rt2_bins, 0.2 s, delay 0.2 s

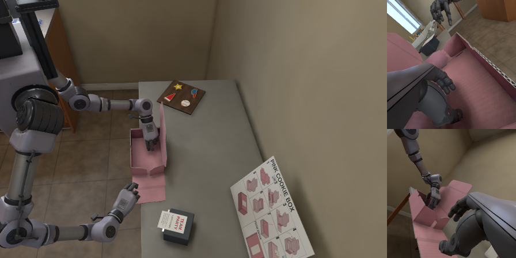R 242 -291 100, 52 42 -74, 58 47 67, 52, tips 15 13 125, 24 80 125, 5 80 125, -11 40 66, -27 37 60. L 439 -21 27, 7 -5 -100, 22 97 -3, 42, tips 15 -19 124, 23 -75 125, 5 -75 125, -11 -40 67, -27 -38 60. Base. Camera 121 -887 1252, 37 54 -76, 87 -48 8

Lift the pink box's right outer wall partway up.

0 128 126 122 128 128 129 117 128 128 128 128 128 128 128 128 128 128 128 128 128 128 128 127 128 127 128 128 128 144 128 128 128 128 128 128 128 128 128 128 128 128 128 128 128 128 128 128
